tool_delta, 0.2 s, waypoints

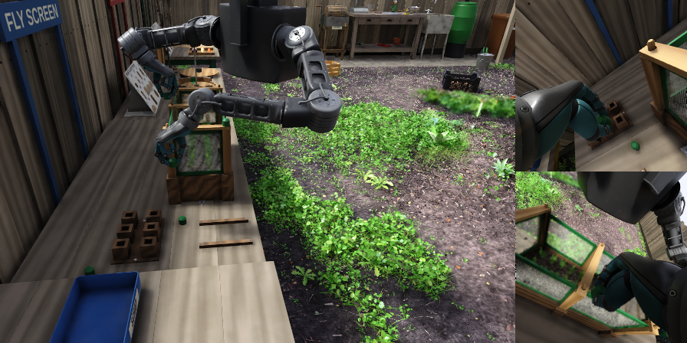R -348 409 1395, -1 100 -1, 100 1 8, 16, tips 16 31 124, 24 61 125, 5 62 126, -10 44 56. L -262 517 1038, 0 100 -1, 99 0 13, 16, tips 16 -29 124, 23 -59 125, 6 -61 125, -10 -43 56. Base. Camera 1481, 1 47 88, 100 -2 0

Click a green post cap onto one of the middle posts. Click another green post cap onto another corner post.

R523512499500500493485t501531487i498485494m501483491r500500500 L542494459500500500485t503466485i497516493m500518491r500500500
